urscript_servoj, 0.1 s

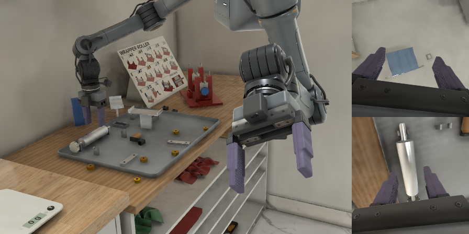R joints 52 36 -69 66 -74 -25 52, 518 -283 935, 0 1 -100, -86 51 0, 52. L joints -20 0 66 134 0 -70 -10, 161 703 1208, 19 82 -54, -77 47 44, 94. Torso joints 626. Base. Camera 331 1212 1499, -8 -93 -35, -99 10 -4
servoj([0.9131, 0.6224, -1.2088, 1.1523, -1.2881, -0.4404, 0.9034]) # right
rq_move(115) # right
servoj([-0.3499, -0.0016, 1.1524, 2.3395, 0.0028, -1.2227, -0.1714]) # left
rq_move(0) # left
set_torso([0.626])
set_base([0.000, 0.000, 0.0000])

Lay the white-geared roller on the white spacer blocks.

servoj([0.9185, 0.5704, -1.2135, 1.0673, -1.2650, -0.4465, 0.9156]) # right
servoj([-0.3474, -0.0044, 1.1545, 2.3401, -0.0012, -1.2223, -0.1717]) # left
set_base([0.000, 0.000, -0.0002])
